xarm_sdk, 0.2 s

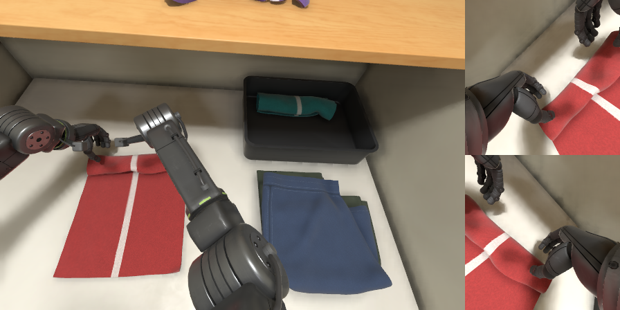R 611 -15 67, -14 6 -99, 96 24 -12, 36, tips 13 15 105, 18 63 105, 4 63 105, -11 63 103, -24 65 92. L 592 140 65, -13 -8 -99, -99 9 12, 35, tips 12 -15 105, 17 -63 105, 3 -63 105, -11 -64 102, -23 -65 92. Base. Camera 281 -183 590, 52 -5 -85, 2 -100 7
right.set_servo_cartesian([610.6, -15.1, 66.8, -173.0, -5.1, 103.2])
right.set_gripper_position(376)
right.move_thumb(12.7, 15.2, 104.6)
right.move_index(17.5, 63.3, 105.1)
right.move_middle(3.6, 63.5, 105.0)
right.move_ring(-10.7, 63.4, 102.5)
right.move_little(-23.5, 65.3, 91.7)
left.set_servo_cartesian([591.6, 139.8, 65.2, 173.2, -5.1, -94.5])
left.set_gripper_position(369)
left.move_thumb(12.4, -15.3, 104.8)
left.move_index(17.3, -62.8, 104.8)
left.move_middle(3.2, -62.9, 105.2)
left.move_ring(-10.6, -63.8, 102.1)
left.move_little(-23.3, -65.5, 91.9)
base.move(0.0, 0.0, 0.0)

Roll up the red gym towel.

right.set_servo_cartesian([615.1, -14.3, 60.0, -172.2, -5.0, 103.1])
right.set_gripper_position(335)
right.move_thumb(12.7, 19.2, 103.6)
right.move_index(17.5, 62.3, 105.1)
right.move_middle(3.3, 63.3, 105.2)
right.move_ring(-10.7, 62.4, 102.5)
right.move_little(-23.5, 64.4, 91.7)
left.set_servo_cartesian([594.5, 140.1, 58.5, 172.0, -5.2, -94.4])
left.set_gripper_position(362)
left.move_thumb(12.4, -16.3, 104.8)
left.move_index(17.3, -62.9, 104.8)
left.move_middle(3.4, -63.7, 105.3)
left.move_ring(-10.5, -62.8, 102.1)
left.move_little(-22.9, -64.6, 92.0)
